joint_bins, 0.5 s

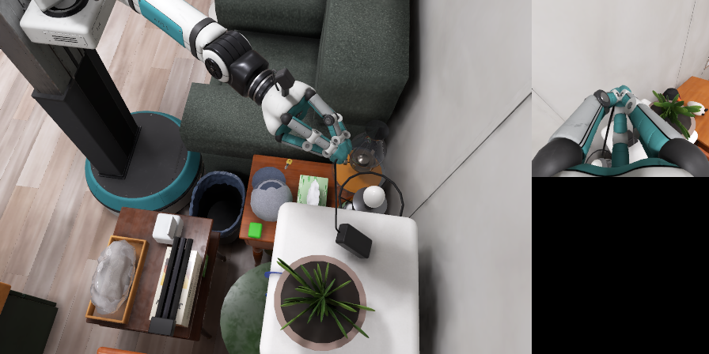R joints 34 56 33 -4 6 159, 862 -551 1513, 82 -57 -11, -32 -29 -90, 0, tips 0 -7 148, 8 -4 151, 5 6 151, -3 4 150, -9 -5 147. Torso joints 872. Camera 791 -878 2089, -6 41 -91, 99 14 0

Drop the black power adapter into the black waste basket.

128 129 123 141 128 114 81 128 128 128 128 128 128 128 128 128 128 128 128 128 128 128 128
